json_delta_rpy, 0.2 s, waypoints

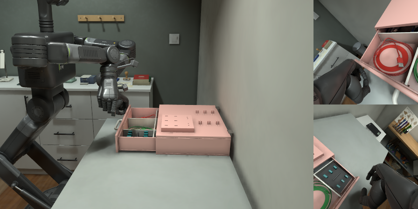R 396 -299 965, -4 26 -96, 17 -95 -26, 15, tips 18 26 107, 17 68 108, 6 44 74, -10 40 66, -21 39 59. L 352 -1 840, -4 -8 -100, -44 -89 9, 0, tips 17 -39 106, 19 -50 107, 7 -43 68, -10 -41 61, -21 -40 55. Base. Camera 671 -1286 1324, -10 95 -31, 99 11 0

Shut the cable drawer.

{"right": {"position": {"x": 0.3, "y": 0.0, "z": -0.1}, "rotation": {"roll": 0.0, "pitch": 0.1, "yaw": 0.0}, "thumb": {"thumb_x": 0.0, "thumb_y": 0.1, "thumb_z": 0.0}, "index": {"index_x": -0.1, "index_y": -0.1, "index_z": 0.0}, "middle": {"middle_x": 0.0, "middle_y": 0.1, "middle_z": -0.7}, "ring": {"ring_x": 0.0, "ring_y": 0.0, "ring_z": 0.2}, "little": {"little_x": 0.4, "little_y": 0.0, "little_z": 0.0}}, "left": {"position": {"x": 43.3, "y": 2.7, "z": -0.6}, "rotation": {"roll": -0.3, "pitch": 0.4, "yaw": -0.3}, "thumb": {"thumb_x": 0.3, "thumb_y": -2.2, "thumb_z": -0.8}, "index": {"index_x": 0.1, "index_y": 1.2, "index_z": -0.6}, "middle": {"middle_x": -0.1, "middle_y": 0.0, "middle_z": 0.4}, "ring": {"ring_x": -0.2, "ring_y": 0.5, "ring_z": 0.4}, "little": {"little_x": 0.4, "little_y": 0.0, "little_z": 0.0}}, "base": {"forward": 0.1, "left": -0.1, "turn_left": 0.0}}
